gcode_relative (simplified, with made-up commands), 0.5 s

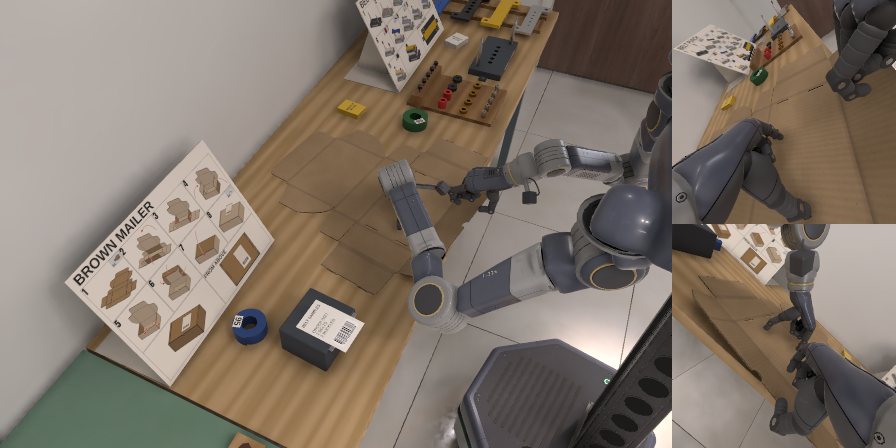R 400 -39 41, 17 6 -98, 92 34 18, 25, tips 15 20 105, 16 76 107, 6 44 74, -10 40 66, -22 39 59. L 548 27 14, 2 -1 -100, -44 90 -2, 70, tips 18 13 122, 17 -100 125, 6 -43 75, -10 -40 66, -22 -39 60. Base. Camera 66 928 1063, 41 -54 -74, -80 -59 -2

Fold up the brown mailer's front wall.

T1 G91 G1 X5.1 Y-30.0 Z-34.6 A-0.2 B0.1 C-0.1 S27.4
T2 G91 G1 X-0.2 Y0.2 Z0.6 A0.0 B0.0 C0.0 S54.8
T2 M100 (thumb) -1.2 0.4 0.1
T2 M100 (index) -1.3 -0.1 0.3
